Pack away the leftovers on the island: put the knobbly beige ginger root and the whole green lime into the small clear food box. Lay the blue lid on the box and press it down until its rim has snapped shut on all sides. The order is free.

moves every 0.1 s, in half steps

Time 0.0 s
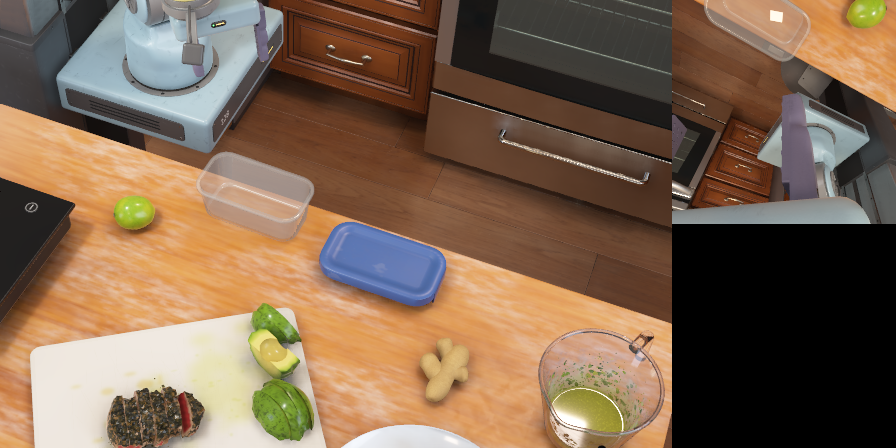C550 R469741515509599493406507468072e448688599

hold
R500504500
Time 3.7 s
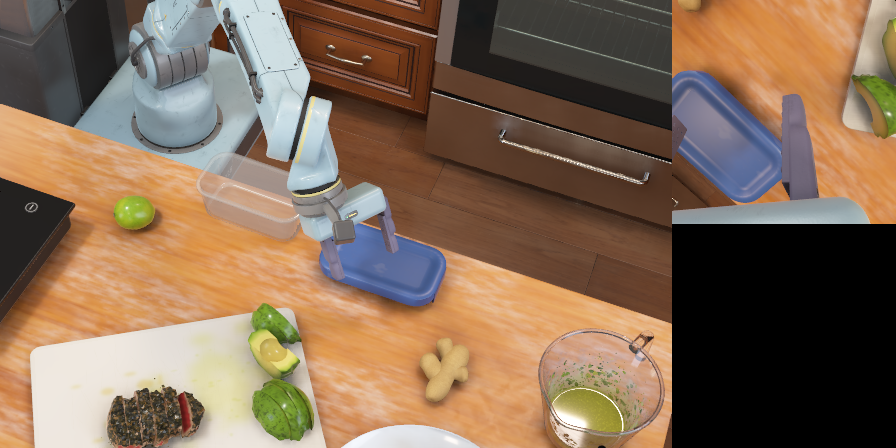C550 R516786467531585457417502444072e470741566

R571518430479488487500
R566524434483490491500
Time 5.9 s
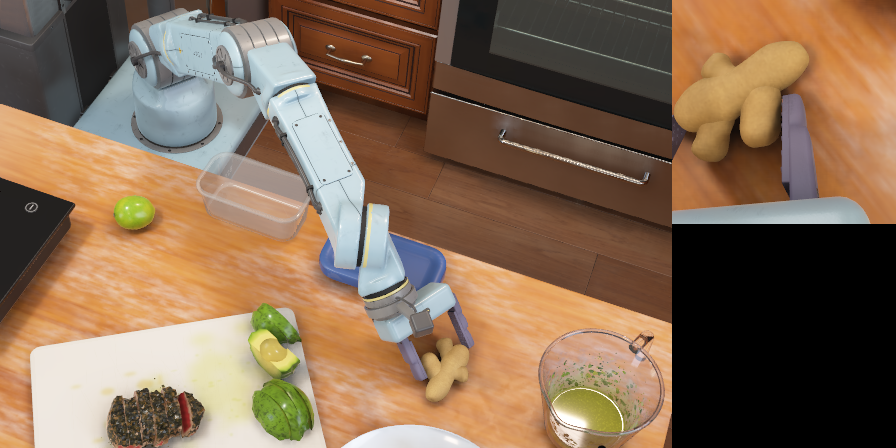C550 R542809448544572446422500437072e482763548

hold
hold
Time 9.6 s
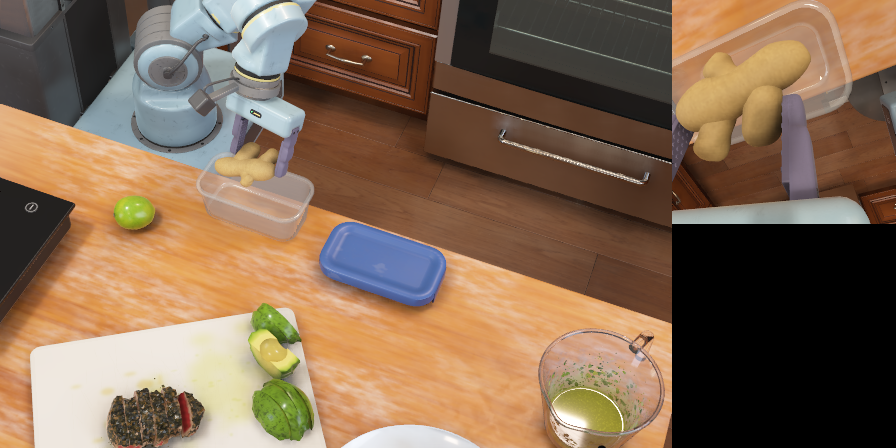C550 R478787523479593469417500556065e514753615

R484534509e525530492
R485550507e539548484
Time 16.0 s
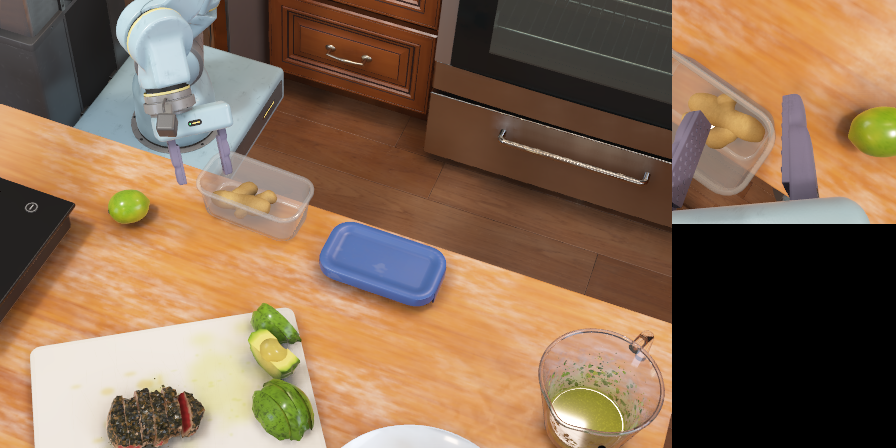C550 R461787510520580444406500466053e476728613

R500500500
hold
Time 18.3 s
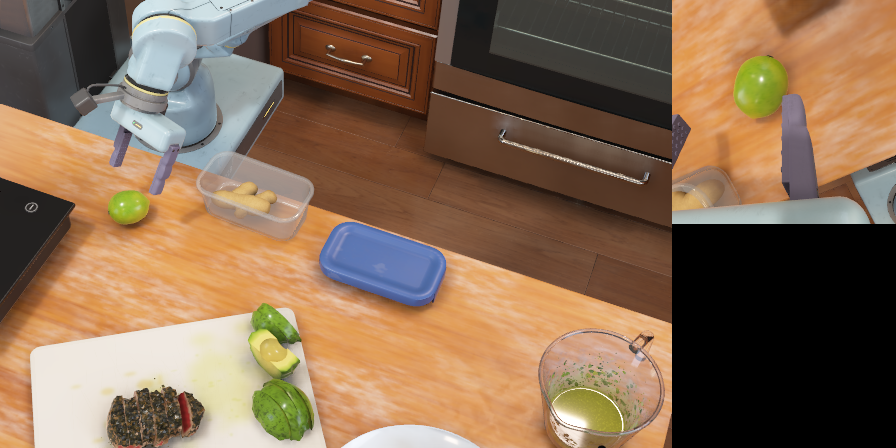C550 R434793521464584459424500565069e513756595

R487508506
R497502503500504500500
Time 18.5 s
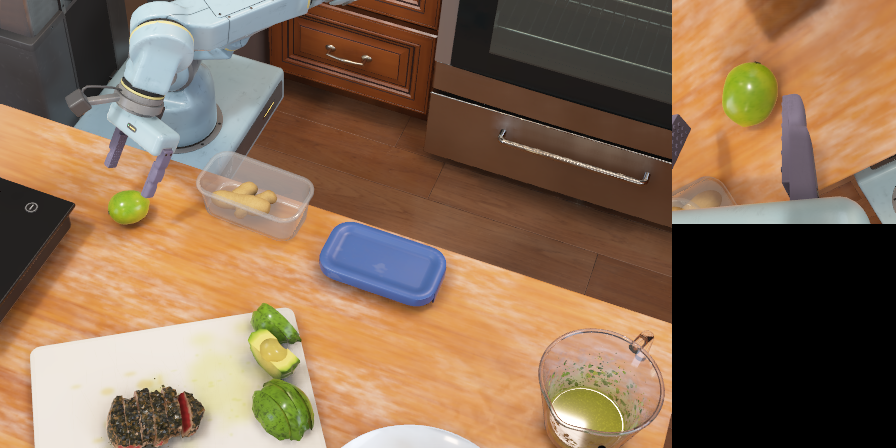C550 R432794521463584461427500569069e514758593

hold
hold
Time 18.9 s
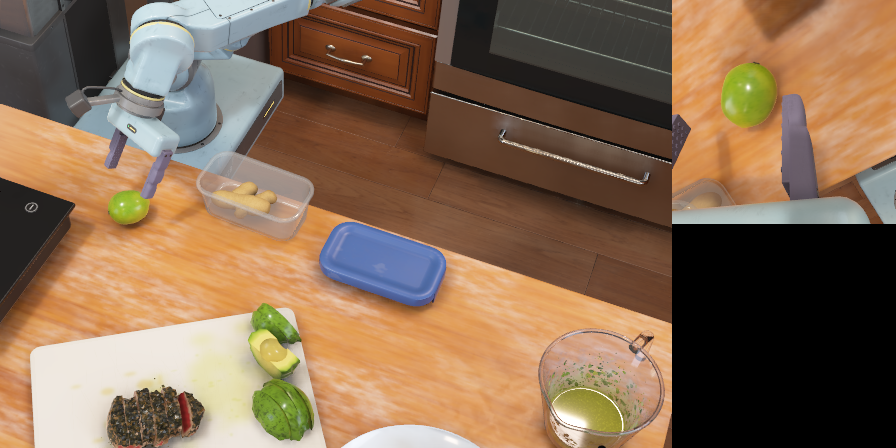C550 R432796521462584461428500569069e515759592

R498546486e502508485
R499538490e500506487
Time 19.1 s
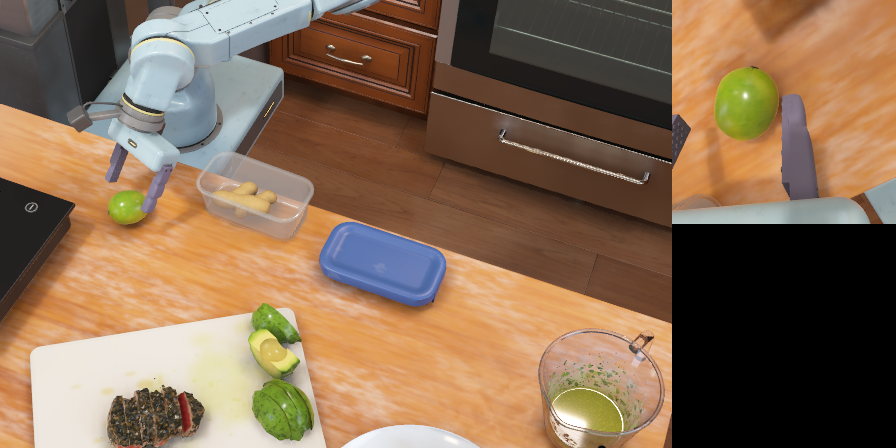C550 R432801519462584461428500569069e515760590

R501534489
R503530489
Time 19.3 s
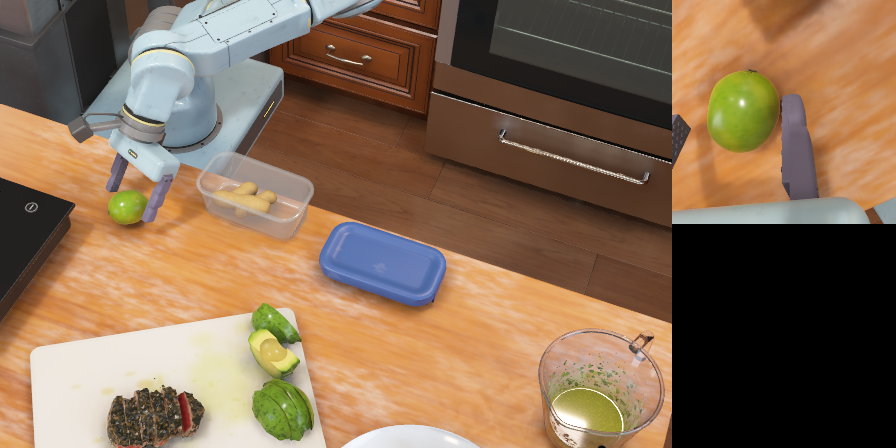C550 R432804519462584461428500569069e515761589

R500518494
hold
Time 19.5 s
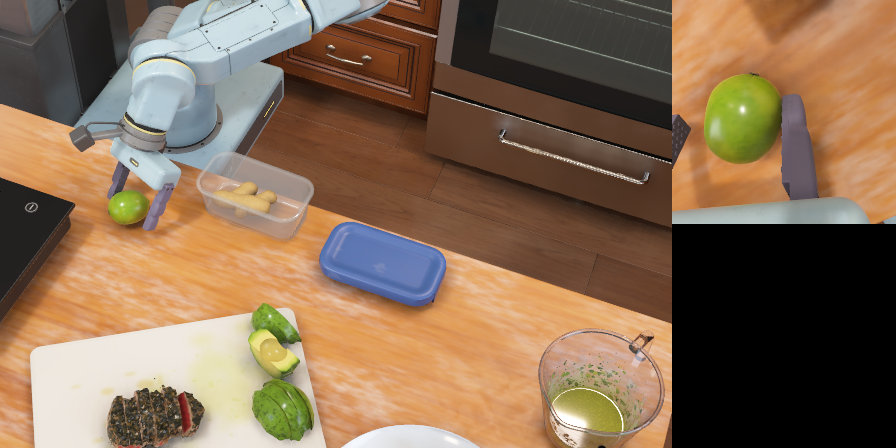C550 R432807517462584461428500569069e516762588

hold
R502500499500500500476
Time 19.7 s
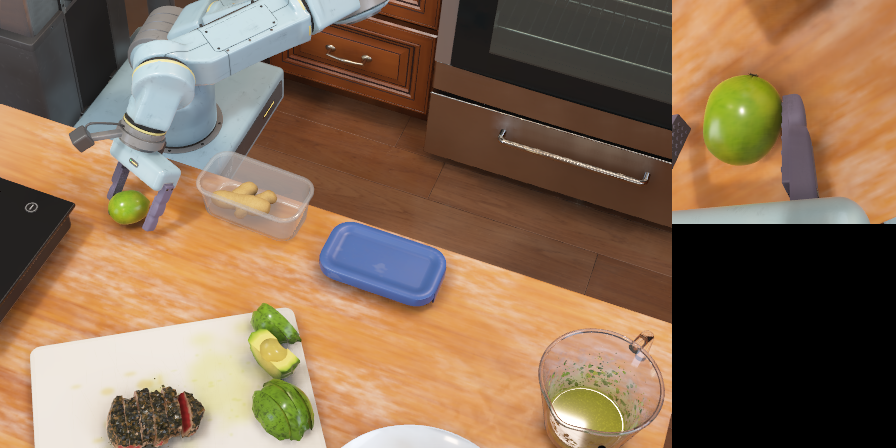C550 R432807517462584461428500569069e516762588

hold
hold
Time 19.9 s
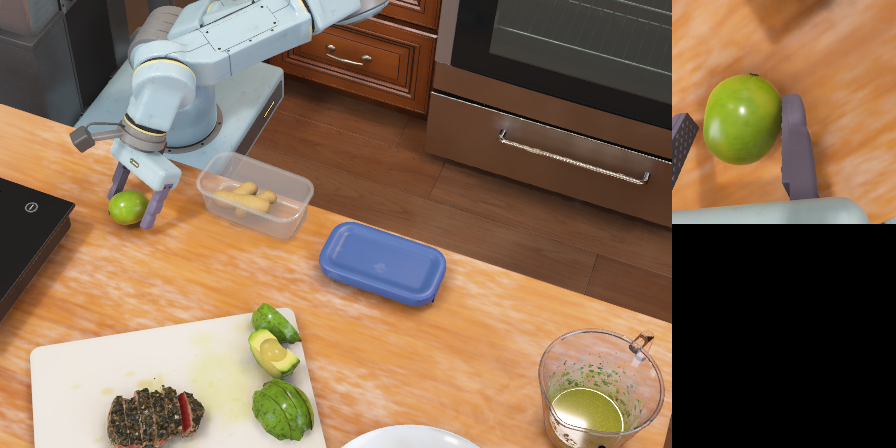C550 R432807517462584461428500569057e516762588

hold
hold
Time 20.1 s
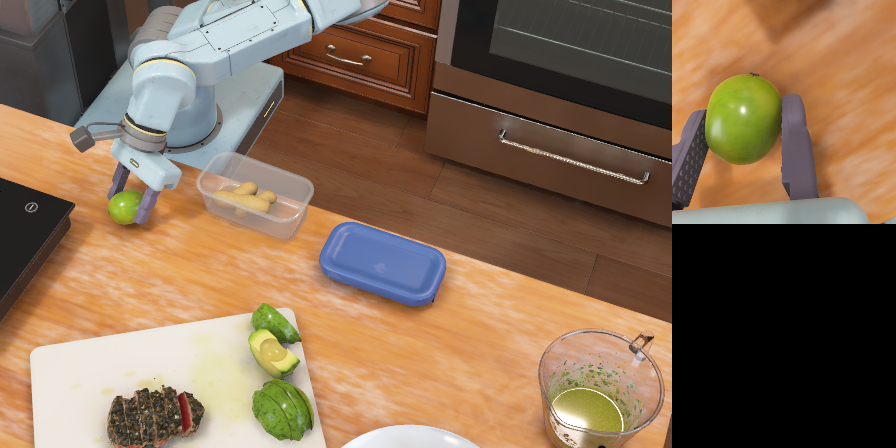C550 R432807517462584461428500569049e516762588

hold
hold
hold
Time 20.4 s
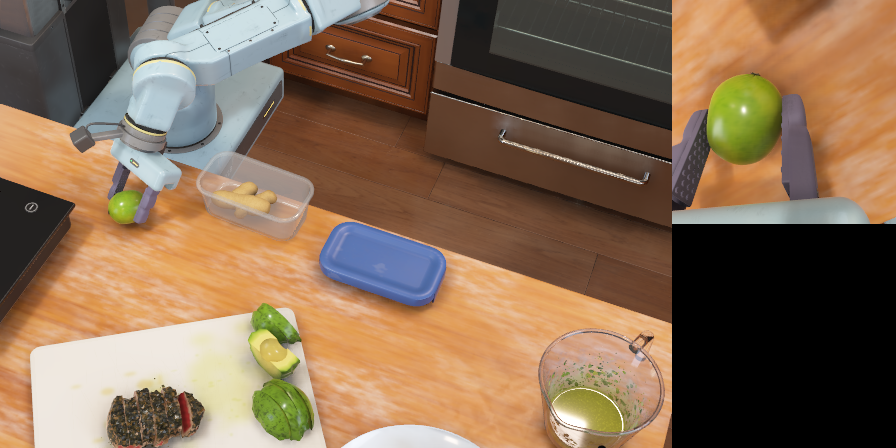C550 R432807517462584461428500569048e516762588

R502472501500490500500
R508442500500478500500
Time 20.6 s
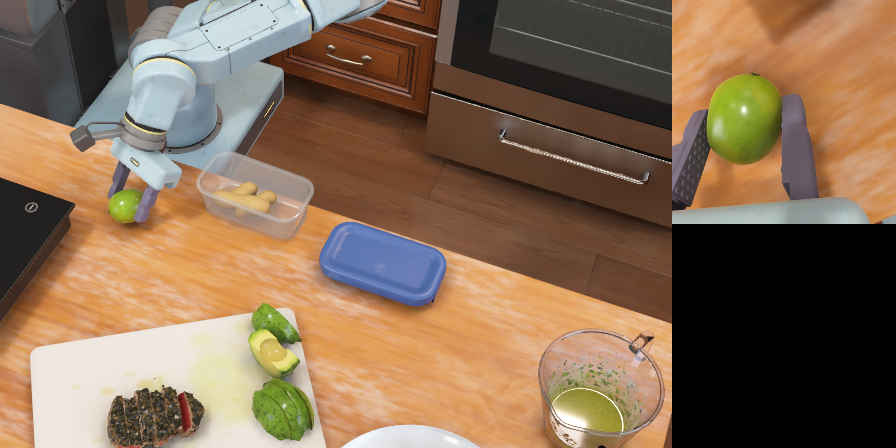C550 R433805517463584460426500567048e515760589

R522422495502470499500
R537420491502466499500
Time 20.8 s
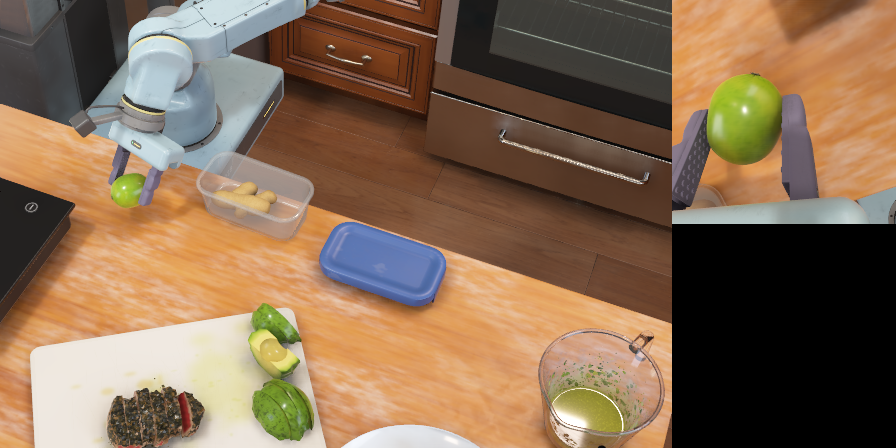C550 R435796517468584456419499558048e511754594

R542440493501466498500
R542468493501466498500
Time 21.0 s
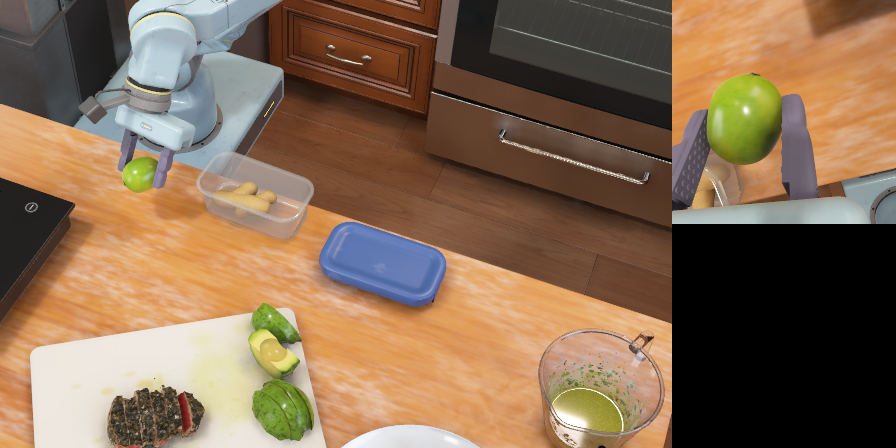C550 R440789516475585453412500547048e508749600

R548486492502464499500
R556492491502464499500e473472542
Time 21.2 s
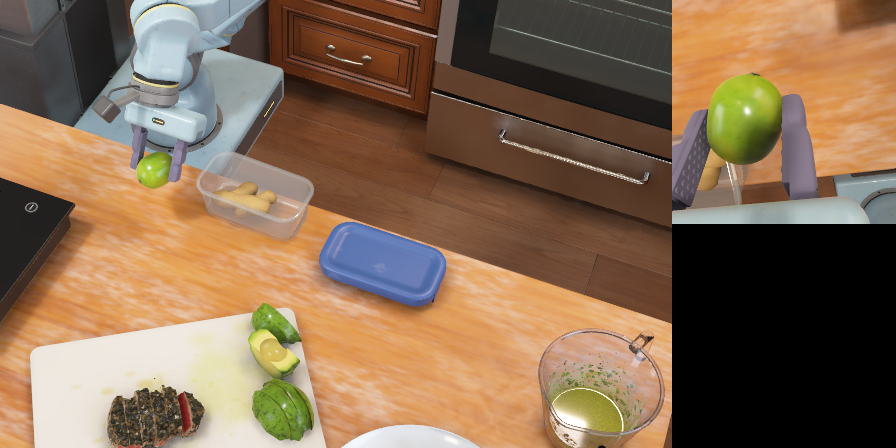C550 R444788516480585451407500538048e505746604

R562496491502464499500e476474537
R566500490502464499500e478478532
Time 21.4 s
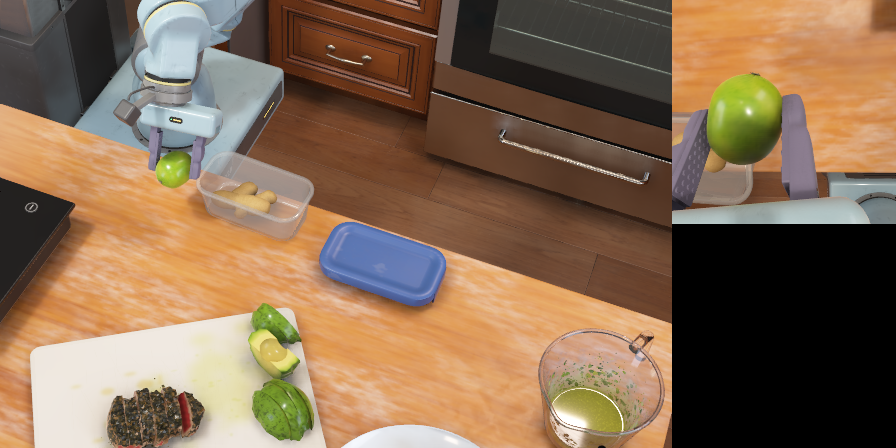C550 R452787515489585449402500521048e502743608

R568500490500464500500
R569500492502464499500
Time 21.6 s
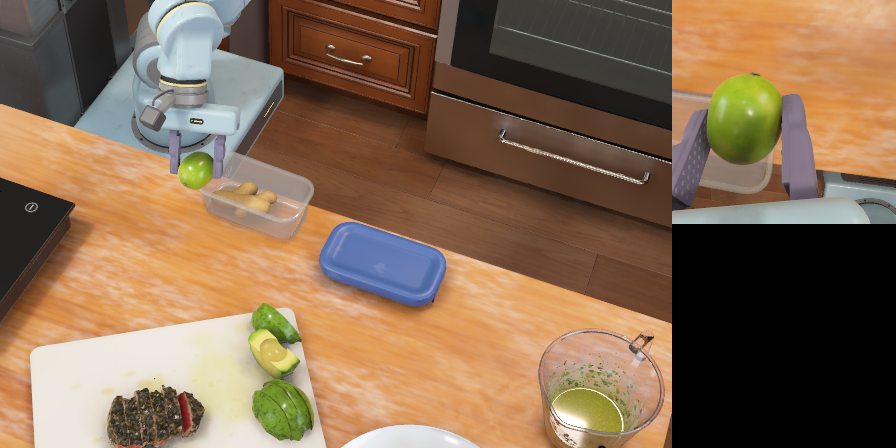C550 R459787513496586448400500507048e500741611

R569498492502464499500
R566498490502464499500
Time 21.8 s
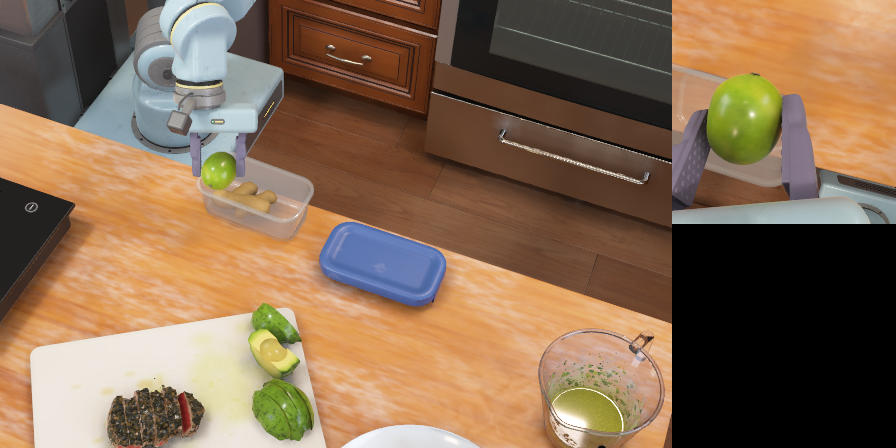C550 R467787513503586449400499493048e498739613

R567498492502464499500
R565500493502466499500
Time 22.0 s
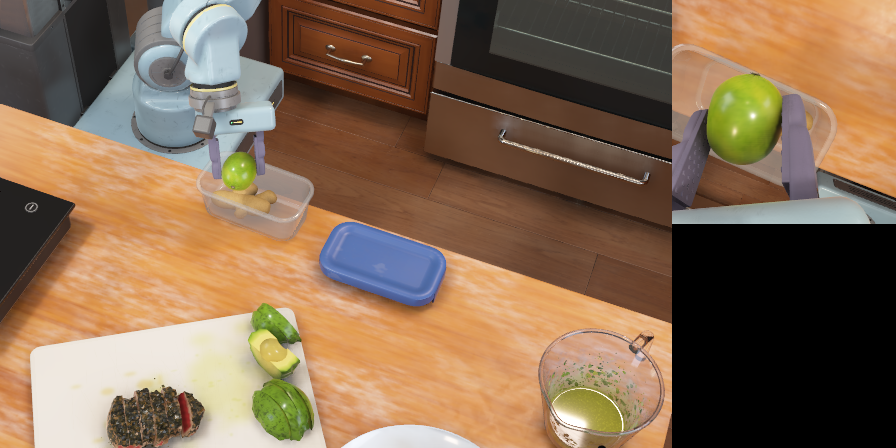C550 R474787512510587451402499480048e495737614

R555500494500472500500
R538500495500478500500
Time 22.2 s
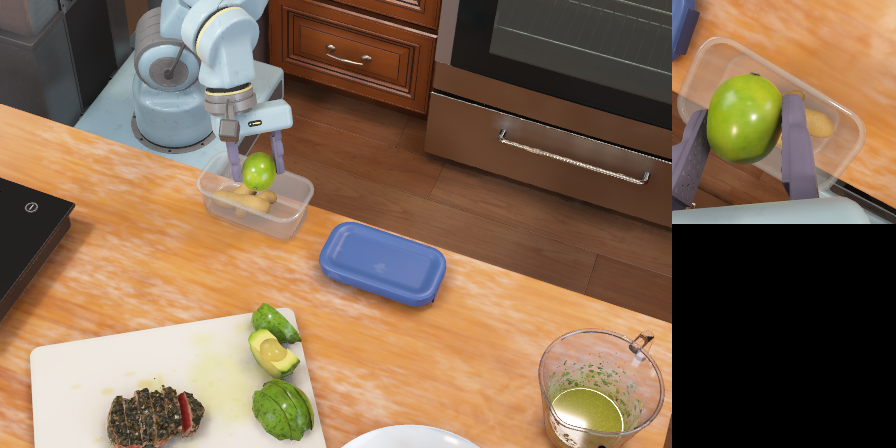C550 R481787511515587452405499469048e493736614

R520498498
hold
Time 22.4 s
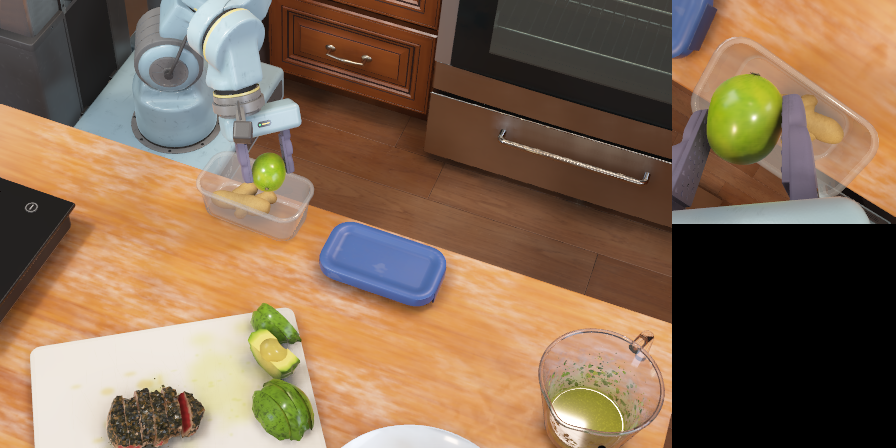C550 R483787511517587453407499464048e492735614

R502500501499500498500
R500500500
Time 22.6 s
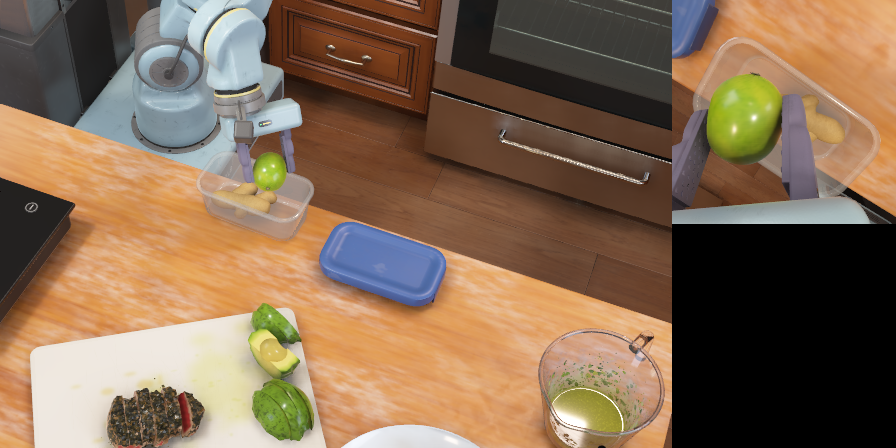C550 R484787511518587453407500464048e492735614

hold
R500502500
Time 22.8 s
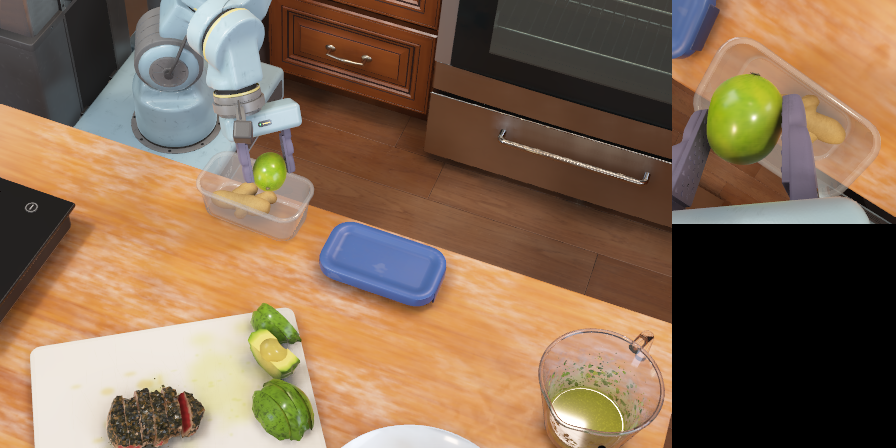C550 R484787511518586453407500464048e492735614

R510516497
R517532493
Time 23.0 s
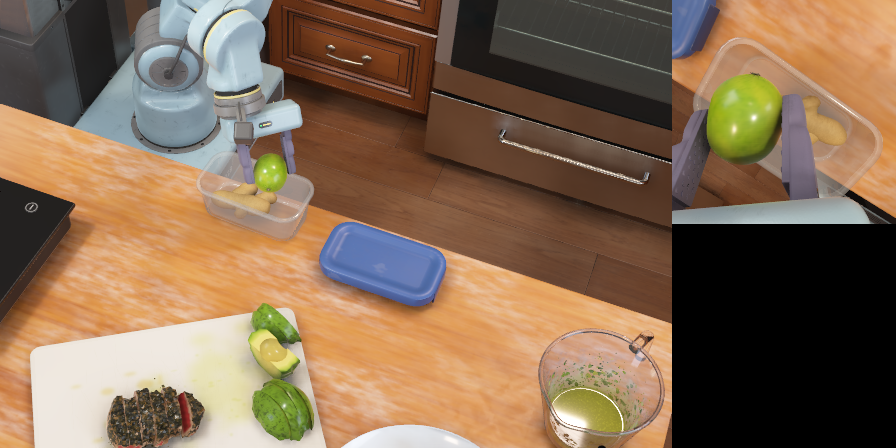C550 R484788511518586453407500464048e492736614

R513544494
R504548499
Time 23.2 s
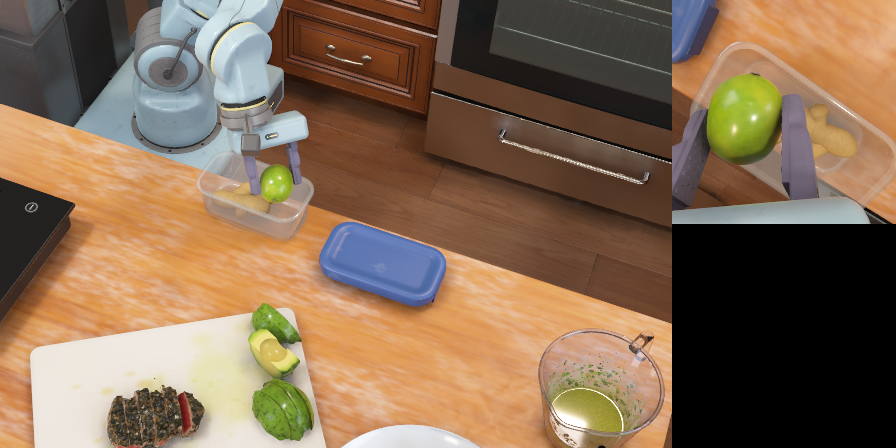C550 R486793510518586453407500464048e494737612

R502542501
R502532499e502502493
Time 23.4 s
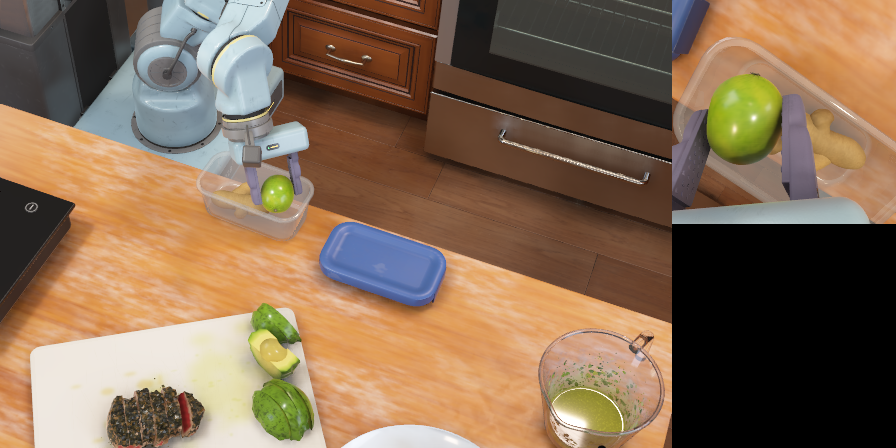C550 R486798510518586453407500464048e495738612

R500524500e500500494
R499520502500500500505e501502496
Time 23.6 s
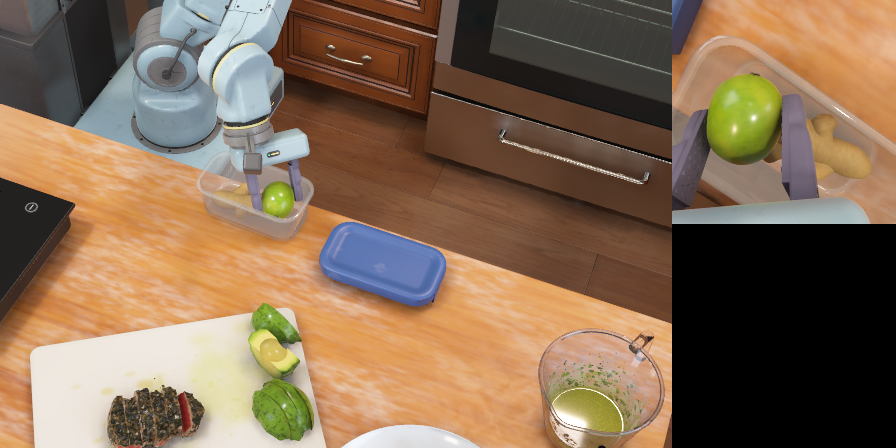C550 R486801510518586453407500464048e495738611

R501512502e501502498
Re499500498
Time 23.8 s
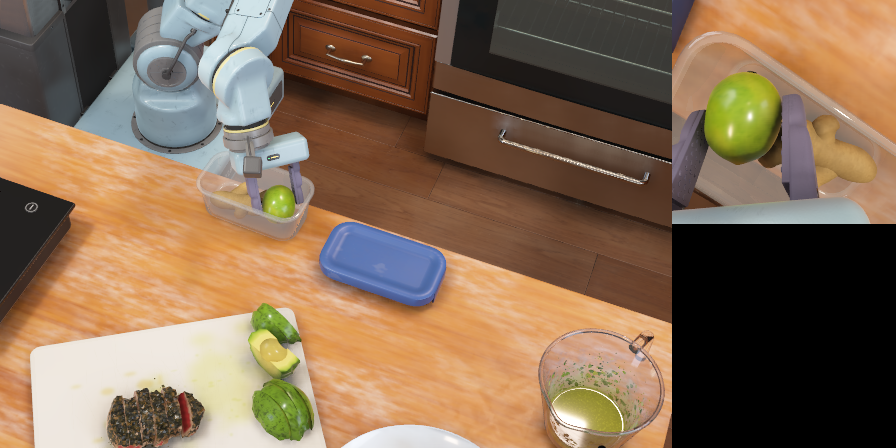C550 R486802510518586453407500464052e496738611

hold
R500502500
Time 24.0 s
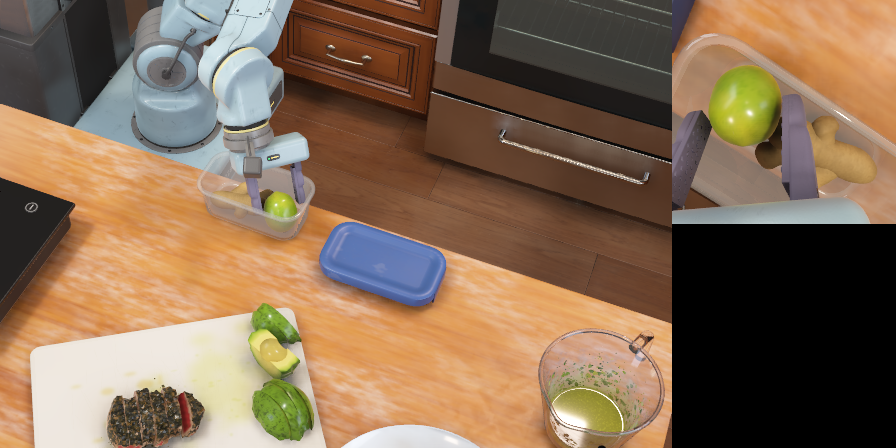C550 R486802510518586453407500464052e495738611

hold
hold
hold
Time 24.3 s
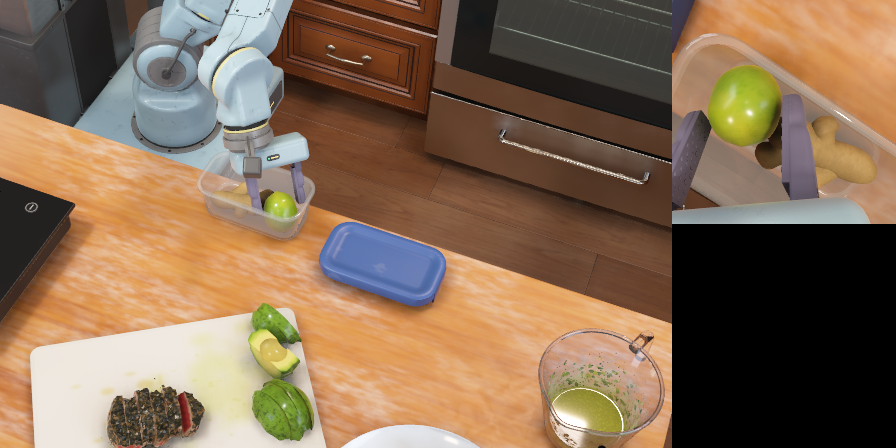C550 R486802510518586453407500464052e495738611

R500474500
R501446498
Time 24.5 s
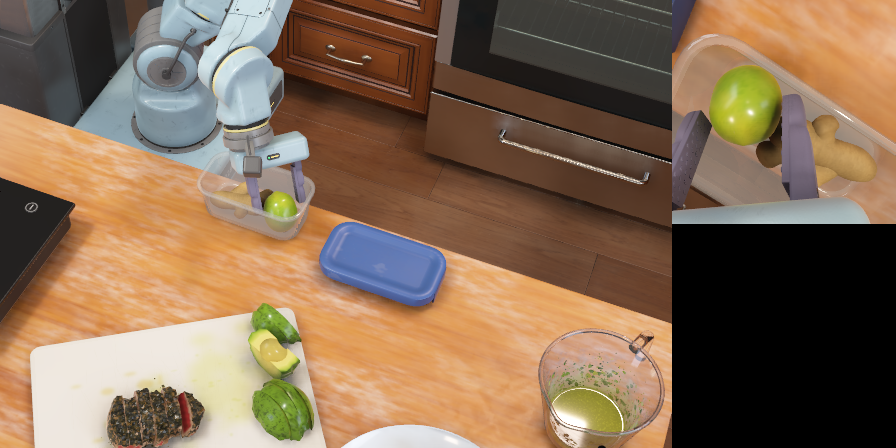C550 R486800510518587453407500464053e495737611

R510434491500498500500
R519438482498494499494
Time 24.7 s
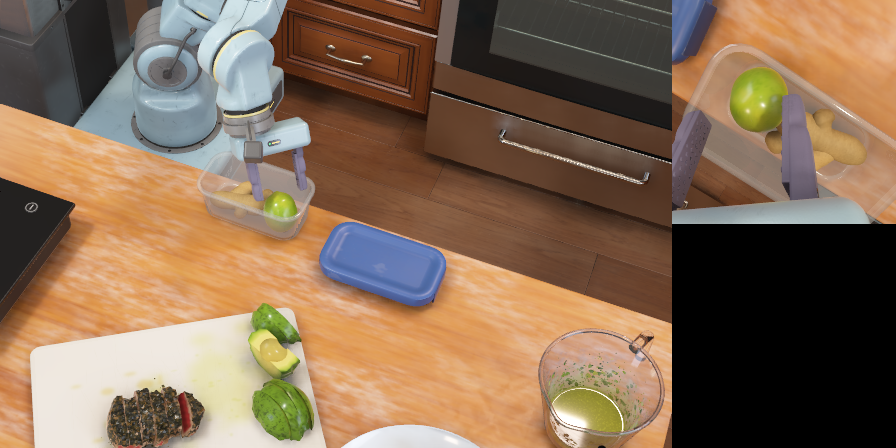C550 R487793509518587453407500464053e494737612

R528458475493482498500
R537480470490472495492
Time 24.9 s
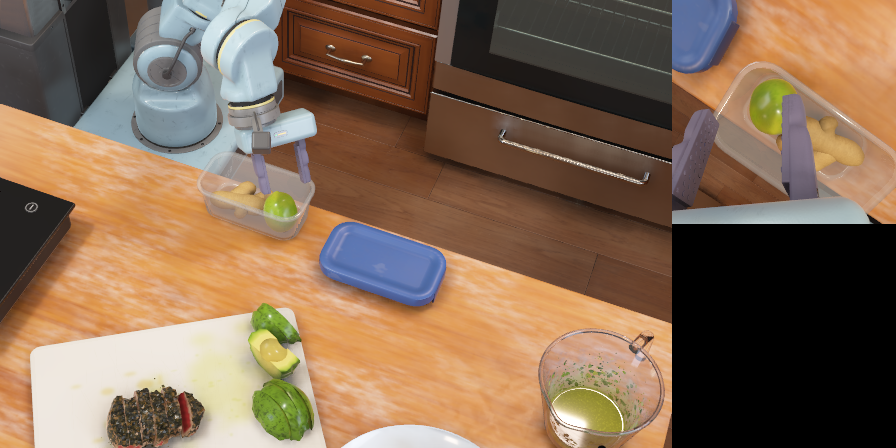C550 R490788507522585453409500458047e492736611

R544494466488468493500
R549496462488468493496
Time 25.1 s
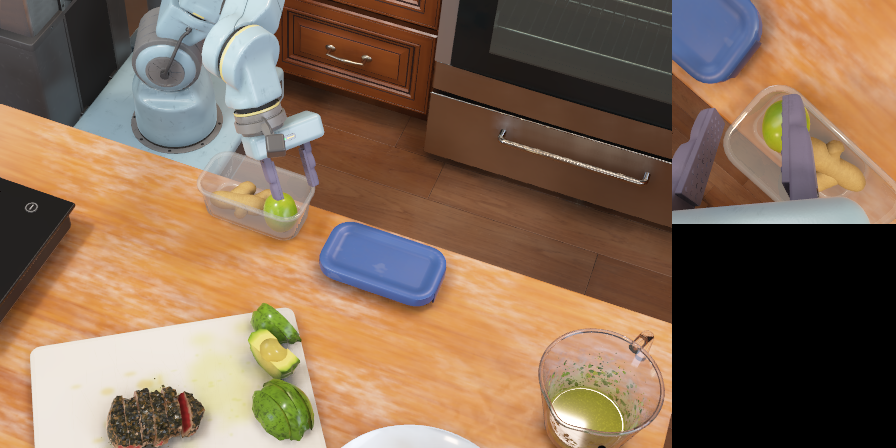C550 R495787503530582452415500447043e489734608

R551498461489468491500
R551500461489468491495
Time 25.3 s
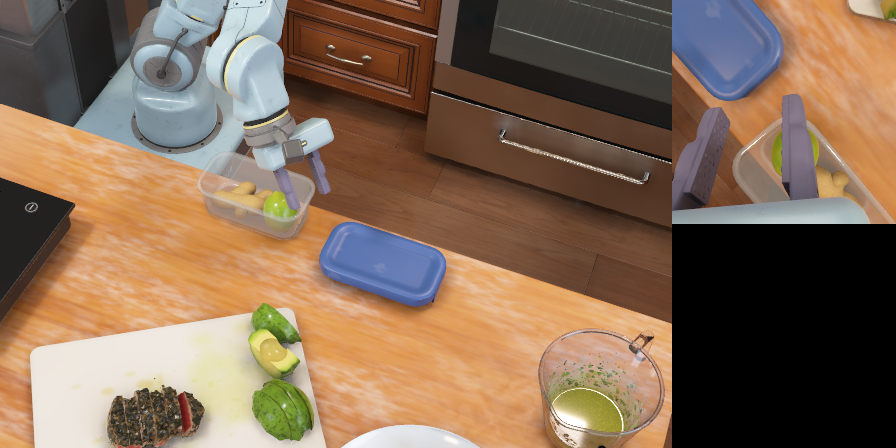C550 R501787499538580453422500437039e486733603

R548500464489466491500
R544500468491466490497
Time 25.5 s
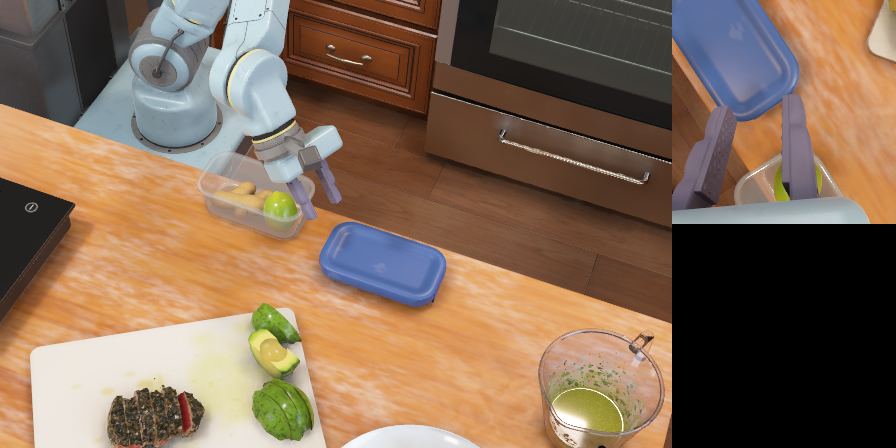C550 R507787495547576455431500428034e485734598

R541500469490468488500
R548504464490468488500
